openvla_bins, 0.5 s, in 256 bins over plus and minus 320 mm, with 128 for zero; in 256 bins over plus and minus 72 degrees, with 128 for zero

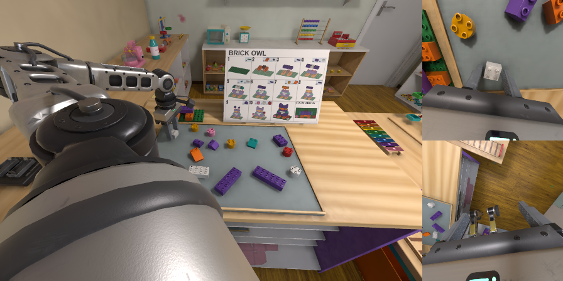R 504 115 44, 0 73 68, 50 59 -63, 110. L -153 -34 661, 0 73 68, -31 65 -69, 44. Base. Head 60 43. Camera 454, 0 -73 -68

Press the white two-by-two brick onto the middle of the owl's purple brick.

128 128 128 128 128 128 255 128 128 128 128 128 128 0 128 128 128 128 128
